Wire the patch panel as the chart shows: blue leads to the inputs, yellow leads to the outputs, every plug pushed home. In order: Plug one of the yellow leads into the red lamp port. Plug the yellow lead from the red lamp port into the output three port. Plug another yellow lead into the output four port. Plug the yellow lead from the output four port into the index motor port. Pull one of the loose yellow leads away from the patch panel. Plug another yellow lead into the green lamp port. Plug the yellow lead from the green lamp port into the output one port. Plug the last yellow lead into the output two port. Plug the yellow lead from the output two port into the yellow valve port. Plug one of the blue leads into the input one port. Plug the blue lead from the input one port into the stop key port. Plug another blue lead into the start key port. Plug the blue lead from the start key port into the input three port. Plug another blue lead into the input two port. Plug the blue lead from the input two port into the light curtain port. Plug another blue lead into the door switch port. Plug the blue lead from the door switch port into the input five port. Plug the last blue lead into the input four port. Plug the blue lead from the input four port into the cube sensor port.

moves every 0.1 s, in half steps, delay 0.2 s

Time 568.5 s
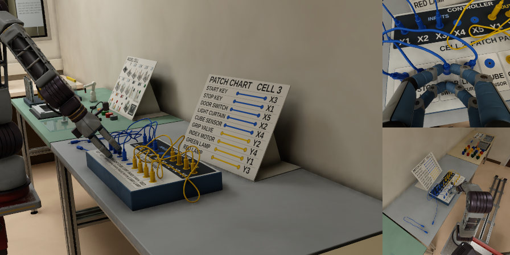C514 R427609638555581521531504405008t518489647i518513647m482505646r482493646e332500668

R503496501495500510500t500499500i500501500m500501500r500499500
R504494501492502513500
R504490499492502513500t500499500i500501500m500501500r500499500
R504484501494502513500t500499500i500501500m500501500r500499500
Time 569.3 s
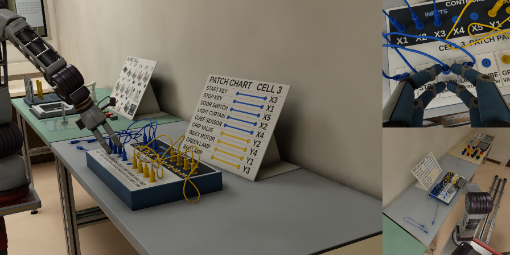C514 R428605638544589514529500404015t518485647i518516647m482509646r482490646e331500669

Ri500498500m500504501
Rt500503500m500499501r500501501
R503498501t500505500i500496500m500496501r500503501
R503498503i500495500m500495500r500504500
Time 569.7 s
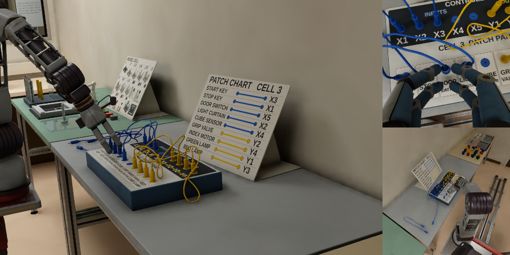C514 R428605638544589514529501404015t518485646i518516647m482513647r482486646e331500670

Rt500505500i500495500m500494500r500506500
Rt500505500i500495500m500494500r500505500
Rt500503500i500495500r500505500
R500502500t500503499i500495498m500496498r500504498
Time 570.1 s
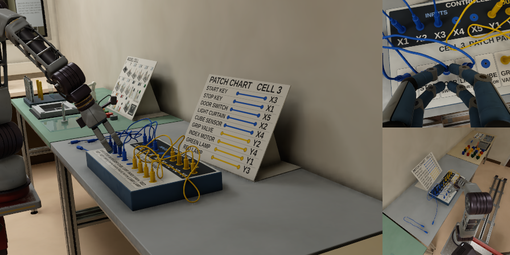C514 R428605639544589514530501404005t518490647i518512647m482508647r482491647e331500670

R500504500t500507496i500488494m500490494r500510494
R500506500t500512494i500482491m500483491r500516491
R497510499t500514493i500480490m500481490r500519490
R497514499r500518492
